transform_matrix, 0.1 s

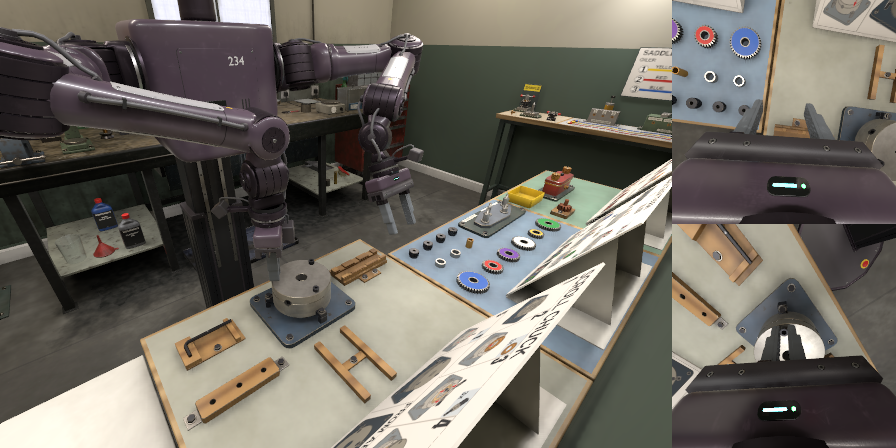R 376 -44 960, 1 0 -100, -83 56 -1, 11. L 452 255 1002, 47 3 -88, 7 -100 0, 60. Base. Camera 859 -283 1375, -67 55 -49, 63 77 1
right matrix: -0.563 -0.826 0.008 0.376 -0.826 0.563 -0.003 -0.044 -0.002 -0.008 -1.000 0.960; gripper: 0.011
left matrix: 0.881 0.068 0.468 0.452 0.059 -0.998 0.034 0.255 0.469 -0.003 -0.883 1.002; gripper: 0.060
base: 0.000 0.000 0.000

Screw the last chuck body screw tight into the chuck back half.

right matrix: -0.562 -0.827 0.007 0.375 -0.827 0.562 -0.004 -0.043 -0.001 -0.008 -1.000 0.960; gripper: 0.026
